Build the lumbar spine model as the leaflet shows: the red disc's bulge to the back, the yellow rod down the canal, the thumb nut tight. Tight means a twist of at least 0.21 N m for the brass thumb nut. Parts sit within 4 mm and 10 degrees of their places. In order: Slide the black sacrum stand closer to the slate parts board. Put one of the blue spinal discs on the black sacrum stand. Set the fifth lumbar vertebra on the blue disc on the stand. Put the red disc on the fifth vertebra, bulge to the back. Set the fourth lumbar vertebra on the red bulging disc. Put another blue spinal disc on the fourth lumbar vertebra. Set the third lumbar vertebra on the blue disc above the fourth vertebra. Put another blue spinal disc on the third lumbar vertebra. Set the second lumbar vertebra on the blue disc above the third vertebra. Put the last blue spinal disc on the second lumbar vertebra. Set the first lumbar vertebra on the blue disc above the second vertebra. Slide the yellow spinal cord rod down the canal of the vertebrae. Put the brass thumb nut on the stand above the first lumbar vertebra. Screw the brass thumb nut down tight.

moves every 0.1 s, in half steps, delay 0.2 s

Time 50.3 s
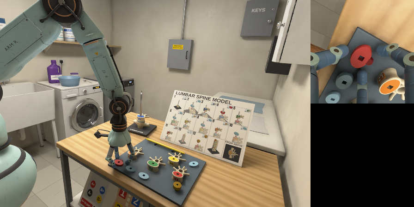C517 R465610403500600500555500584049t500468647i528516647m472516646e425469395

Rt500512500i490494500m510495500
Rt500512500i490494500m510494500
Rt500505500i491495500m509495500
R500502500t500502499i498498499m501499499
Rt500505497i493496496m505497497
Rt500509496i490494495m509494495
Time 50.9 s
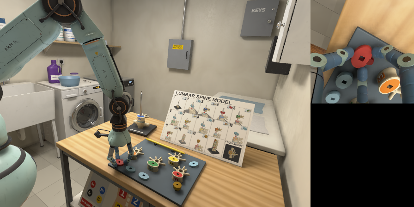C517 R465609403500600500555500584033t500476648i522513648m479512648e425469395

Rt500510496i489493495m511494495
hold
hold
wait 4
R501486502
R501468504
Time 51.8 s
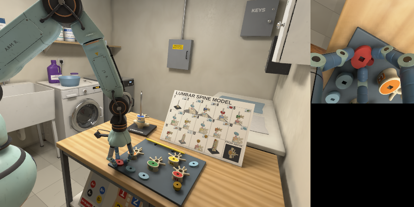C517 R465610403500600500555500584032t500477646i521512646m479513646e425469395

R506444515498500501500
R511428526498498504500
R519420541499496506500m509493496
R525422553499496506500
R527426564498496504500
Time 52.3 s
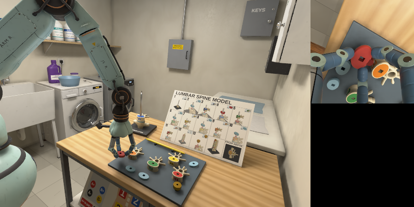C517 R467596407498600499554502584032t500477646i521512646m479513646e417462394

R529428570498496504500
R529434570498496504500
R529436570499496503500
R529434573501496502500
R530434574501496502500
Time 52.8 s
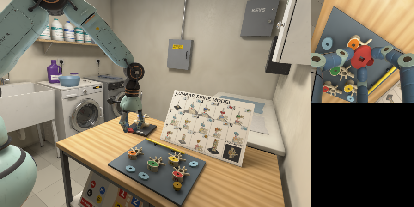C517 R473578423495600497551505586032t500477646i521512646m479512646e413461398

R527438574
R525438575500496500500
R525438578502496499500
R523440579502496499500
R521444583502496499500
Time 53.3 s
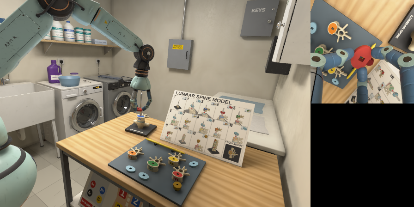C517 R481560443494600497548506588032t500477646i521512646m479512646e414464405

R516454586503496498500
R513464593504496495500
R510472595502496496500i491492496
R506482600502496496500
R503494595504496495500
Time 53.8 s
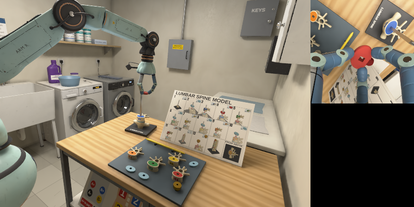C517 R486546466497600498545503589032t500477646i521512646m479512646e418474415

R501502572
R500504546503498498500
R499502520
R501500504
hold
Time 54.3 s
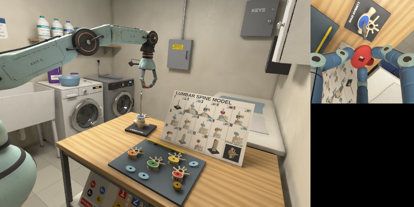C517 R486544487500600499542501591032t500477647i521512646m479512646e423493429

hold
hold
hold
R490508500
R479518498497502499500
R472518495
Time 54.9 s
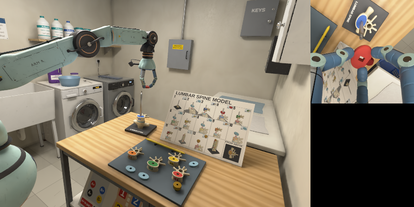C517 R486544488500600500542500591032t500477647i521512646m479512646e423494429

R473516497
R484508499
hold
hold
R502502499
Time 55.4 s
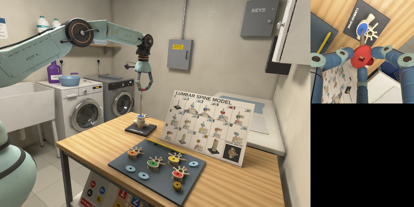C517 R481548487500600499543501590032t500477647i521512646m479512646e418485427

R502506499
R500508500
R500508500
R500506500
R500506500
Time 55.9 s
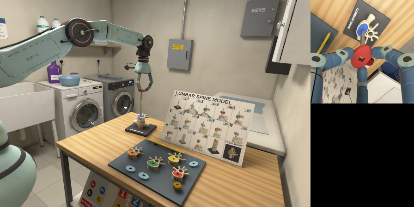C517 R481549487500600499543501590032t500477647i521512646m479512646e418485427

R500506500
R500508500
R500512500
R500512500
R500510500
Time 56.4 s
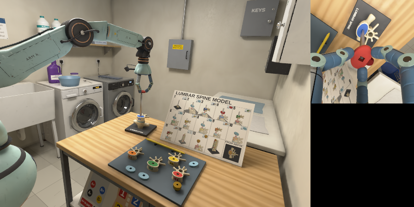C517 R481551487500600499543501590032t500477647i521512646m479512646e418485427

R500510500
R500512500
R500512500
R500510500
R502508499
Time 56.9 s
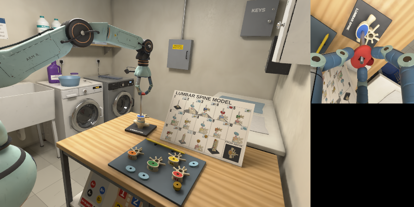C517 R481554487500600499543501590032t500477647i521512646m479512646e418485427

hold
hold
Ri490493495m508492496
hold
R501504502
R501508502
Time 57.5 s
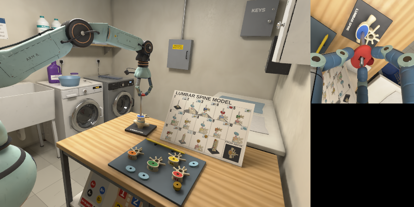C517 R481556487500600499543501590032t500477647i521512646m480512646e418485427

R501510502
R501510502
R501508502
hold
hold
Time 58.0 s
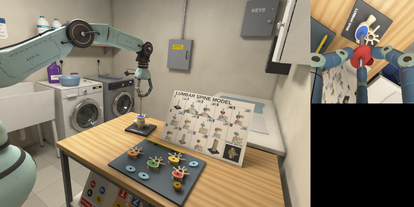C517 R481557487500600499543501590032t500476647i521512646m479511646e418486428

hold
Rt500501500i503502499m497502499
Rt500501500
Rt500501500
Ri504502500m496502500
Ri505503501m495503501
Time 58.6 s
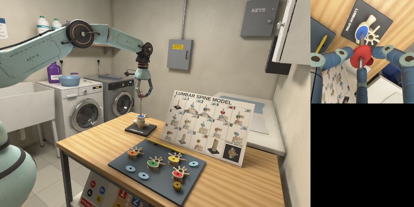C517 R481558487500600499543501590035t500475647i523513645m477512645e418486428

Rt500501499i505503501m495503501
Ri505503501m495503501
Ri505503500m495503500
Ri504502500m496502500
Ri504502500m496502500
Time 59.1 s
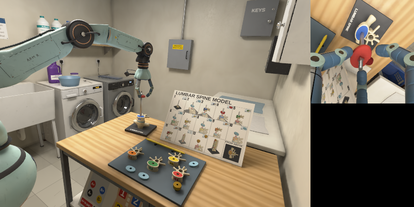C517 R481558487500600499543501590045t500474647i529516646m471516646e418486428

Ri505503500m495503500
hold
R500502500
R500508500509500496500
R499514498520500491500
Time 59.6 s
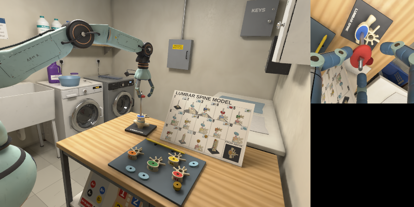C517 R481558487500600499543501590055t500474647i535520646m465519646e418486428

R498516497528500488500
R499520498530500487500
R499522498530500487500
R499522498531500486500
R499520498531500486500
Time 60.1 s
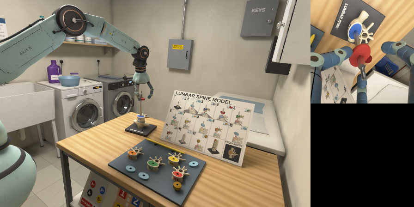C517 R481561487508598517542481589057t500474647i536521646m464520646e414474421

R500522500529500485500t500502499
R500528500525500487500t500502500
R501536502520500491500t500502500
R504552502513500494500t500502500
R503564505t500502499
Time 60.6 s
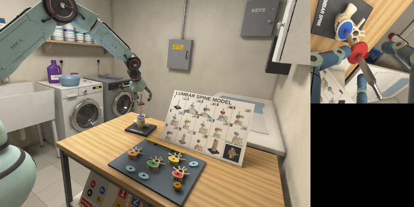C517 R480567487520589542538454580058t500472647i536521646m464520646e410466414

R502564506
R502554506t500501500
R501540504
R501524504t500501500
R501512504
